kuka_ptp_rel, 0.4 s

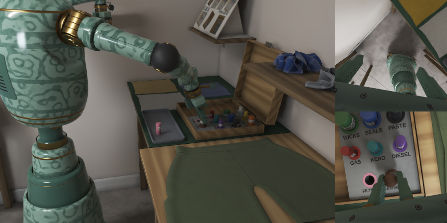R joints 61 70 -85 98 70 -66 90, 461 -451 67, 30 -17 -94, -50 -87 0, 23. L joints 100 48 -82 95 139 -126 92, 492 269 339, 0 0 -100, 0 -100 0, 110. Torso joints 386. Base. Camera -556 -1243 630, 66 65 -38, 70 -72 -1

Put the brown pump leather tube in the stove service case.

R: PTP_REL {A1 -0.88, A2 -0.99, A3 -0.15, A4 -1.47, A5 -1.02, A6 1.25, A7 -0.21}
R: GRIP(21.1)
